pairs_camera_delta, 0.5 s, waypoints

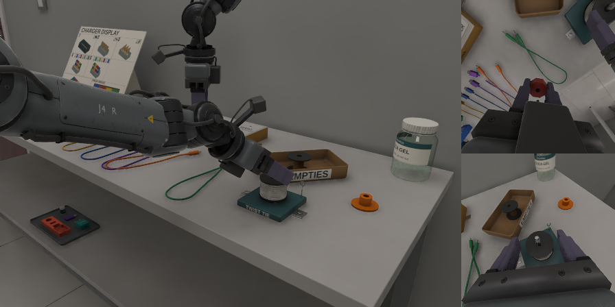R 84 32 751, 66 38 64, 56 31 -77, 74. L -70 -85 846, -2 93 37, -6 36 -93, 33. Base. Camera 1337, 2 -93 -37

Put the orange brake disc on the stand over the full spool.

R: position x=+31 y=-33 z=-24 rotation rx=-0.2 ry=+0.3 rz=+0.2 grip=-6 | L: position x=+0 y=+1 z=+0 grip=-32 | base forward=+0 left=+0 turn_left=+0.0
